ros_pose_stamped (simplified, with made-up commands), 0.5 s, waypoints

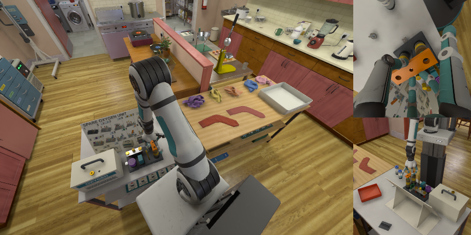R 474 -10 177, 0 0 -100, 26 97 0, 35, tips 0 -26 146, 97 -32 142, 14 21 146, -14 21 146, -94 -31 143. Base. Camera 4 139 1018, 50 -40 -77, -62 -79 0
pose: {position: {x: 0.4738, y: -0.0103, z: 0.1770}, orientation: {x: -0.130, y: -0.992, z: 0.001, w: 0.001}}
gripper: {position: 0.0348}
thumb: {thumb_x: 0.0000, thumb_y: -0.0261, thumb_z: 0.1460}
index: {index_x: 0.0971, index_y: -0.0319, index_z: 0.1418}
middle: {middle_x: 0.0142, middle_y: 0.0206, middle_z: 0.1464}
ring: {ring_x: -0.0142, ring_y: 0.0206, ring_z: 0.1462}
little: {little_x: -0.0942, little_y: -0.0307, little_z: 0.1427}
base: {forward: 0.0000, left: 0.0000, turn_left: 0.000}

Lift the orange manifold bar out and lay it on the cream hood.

pose: {position: {x: 0.4876, y: 0.0342, z: 0.2274}, orientation: {x: -0.130, y: -0.992, z: 0.001, w: 0.002}}
gripper: {position: 0.0197}
thumb: {thumb_x: 0.0000, thumb_y: -0.0105, thumb_z: 0.1385}
index: {index_x: 0.0999, index_y: -0.0330, index_z: 0.1397}
middle: {middle_x: 0.0072, middle_y: 0.0082, middle_z: 0.1399}
ring: {ring_x: -0.0077, ring_y: 0.0081, ring_z: 0.1402}
little: {little_x: -0.0908, little_y: -0.0293, little_z: 0.1450}
